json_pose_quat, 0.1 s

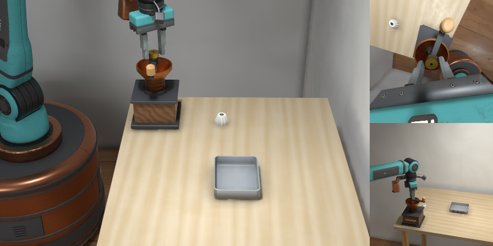R 700 1 211, 0 0 -100, -40 -92 0, 38. Camera 1664 -1142 939, -51 67 -54, 81 59 -2
{"arm": {"position": [0.700, 0.001, 0.211], "rotation": [0.002, -0.979, 0.202, 0.000], "gripper": 0.038}}

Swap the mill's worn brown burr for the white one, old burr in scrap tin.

{"arm": {"position": [0.699, 0.000, 0.211], "rotation": [0.001, -0.931, 0.365, 0.000]}}
